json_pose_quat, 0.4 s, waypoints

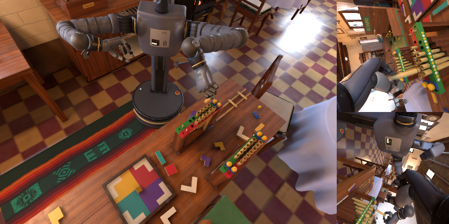R 418 -122 1121, 31 84 -44, -93 35 2, 14, tips 15 27 124, 15 67 125, 6 43 74, -10 40 66, -21 39 60. L 599 280 1134, 4 77 -63, -99 12 9, 1, tips 15 -36 124, 15 -61 125, 7 -45 63, -10 -43 56, -22 -41 51. Base. Camera 1093 72 1730, -53 3 -84, -7 99 8
{"right": {"position": [0.418, -0.122, 1.121], "rotation": [0.429, -0.478, 0.702, 0.307], "gripper": 0.014, "thumb": [0.015, 0.027, 0.124], "index": [0.015, 0.067, 0.125], "middle": [0.006, 0.043, 0.074], "ring": [-0.010, 0.040, 0.066], "little": [-0.021, 0.039, 0.060]}, "left": {"position": [0.599, 0.280, 1.134], "rotation": [0.293, -0.584, 0.690, 0.312], "gripper": 0.001, "thumb": [0.015, -0.036, 0.124], "index": [0.015, -0.061, 0.125], "middle": [0.007, -0.045, 0.063], "ring": [-0.010, -0.043, 0.056], "little": [-0.022, -0.041, 0.051]}, "base": [0.000, 0.000, 0.000]}

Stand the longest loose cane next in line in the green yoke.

{"right": {"rotation": [0.429, -0.477, 0.702, 0.308], "thumb": [0.015, 0.026, 0.124], "middle": [0.006, 0.044, 0.074], "little": [-0.021, 0.039, 0.059]}, "left": {"position": [0.647, 0.217, 1.113], "rotation": [0.387, -0.595, 0.597, 0.375], "gripper": 0.000, "thumb": [0.016, -0.046, 0.121], "index": [0.017, -0.052, 0.123], "little": [-0.021, -0.041, 0.051]}}
